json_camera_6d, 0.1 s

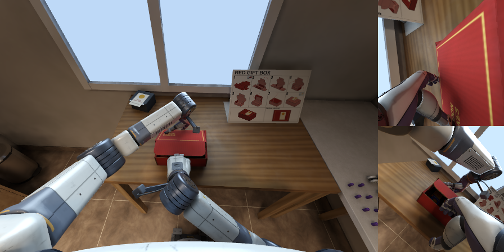R -52 182 587, -2 56 83, -11 -83 55, 70, tips 15 4 124, 21 90 125, 4 88 125, -13 91 122, -27 92 108. L -68 21 777, -62 53 58, -60 15 -78, 96, tips 14 12 123, 21 -104 125, 4 -106 125, -13 -106 121, -28 -103 103. Base. Head 0 50. Camera 709, 0 -64 -77
{"right": {"position": [-0.052, 0.182, 0.587], "rotation": [-0.994, 0.079, -0.074, -0.107, -0.825, 0.554], "gripper": 0.070, "thumb": [0.015, 0.004, 0.124], "index": [0.021, 0.090, 0.125], "middle": [0.004, 0.088, 0.125], "ring": [-0.013, 0.091, 0.122], "little": [-0.027, 0.092, 0.108]}, "left": {"position": [-0.068, 0.021, 0.777], "rotation": [0.507, 0.832, -0.226, -0.602, 0.153, -0.784], "gripper": 0.096, "thumb": [0.014, 0.012, 0.123], "index": [0.021, -0.104, 0.125], "middle": [0.004, -0.106, 0.125], "ring": [-0.013, -0.106, 0.121], "little": [-0.028, -0.103, 0.103]}, "base": [0.000, 0.000, 0.000], "head": [0.000, 0.871]}

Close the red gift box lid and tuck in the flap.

{"right": {"position": [-0.051, 0.191, 0.612], "rotation": [-0.994, 0.082, -0.071, -0.106, -0.881, 0.461], "gripper": 0.071, "thumb": [0.015, 0.004, 0.125], "index": [0.021, 0.090, 0.125], "middle": [0.004, 0.091, 0.125], "ring": [-0.013, 0.091, 0.122], "little": [-0.027, 0.092, 0.108]}, "left": {"position": [-0.067, 0.022, 0.776], "rotation": [0.507, 0.831, -0.227, -0.602, 0.153, -0.784], "gripper": 0.096, "thumb": [0.015, 0.012, 0.123], "index": [0.021, -0.107, 0.124], "middle": [0.004, -0.106, 0.125], "ring": [-0.013, -0.107, 0.121], "little": [-0.028, -0.104, 0.102]}, "base": [0.000, 0.000, 0.000], "head": [0.000, 0.871]}
